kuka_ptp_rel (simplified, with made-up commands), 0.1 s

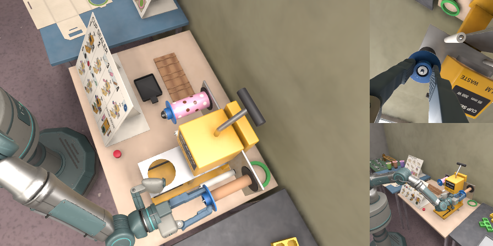R joints 69 66 68 113 67 -148, 518 -693 1030, 98 -20 -1, 19 97 -17, 37. Torso joints 210. Base. Camera 394 -692 1763, 27 26 -93, 80 -59 7

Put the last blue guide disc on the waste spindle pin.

PTP_REL {A1 -0.07, A2 0.04, A3 -0.18, A4 0.01, A5 -0.10, A6 0.12}
GRIP(29.2)
